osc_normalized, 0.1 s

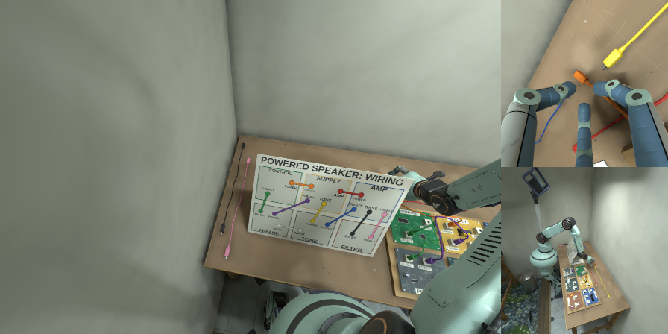R 522 -220 50, 63 11 -77, -76 -13 -64, 26, tips 0 -21 147, 18 10 147, -18 10 147. Base. Camera 37 224 754, 53 11 -84, 20 -98 0

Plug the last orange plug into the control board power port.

[0.000, 0.000, 0.000, 0.000, 0.000, 0.000, 0.63, 0.000, 0.000, 0.000, 0.000, 0.000, 0.000, 0.000, 0.000, 0.000, 0.000, 0.000, 0.000]
